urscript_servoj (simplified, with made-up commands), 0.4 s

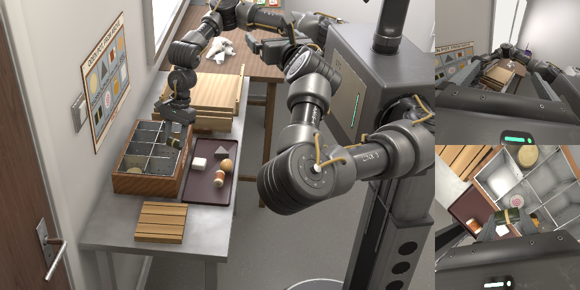R joints 94 46 -110 100 -57 -2 -85, 556 -291 142, 17 20 -97, 75 -66 0, 48. L joints 99 31 -56 143 -37 -17 -52, 322 -52 594, 9 -99 -7, -100 -9 -2, 110. Torso joints 847. Base. Camera 633 1022 1068, -13 -80 -58, -99 16 1
right: servoj([1.6356, 0.7944, -1.9272, 1.7529, -0.9962, -0.0337, -1.4801])
right: rq_move(144)
left: servoj([1.7239, 0.5356, -0.9801, 2.5033, -0.6381, -0.3031, -0.9134])
left: rq_move(0)
set_torso([0.847])
set_base([0.000, 0.000, 0.0000])

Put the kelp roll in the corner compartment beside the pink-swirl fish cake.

right: servoj([1.6302, 0.6339, -1.9432, 1.5456, -0.9714, 0.1218, -1.7869])
right: rq_move(146)
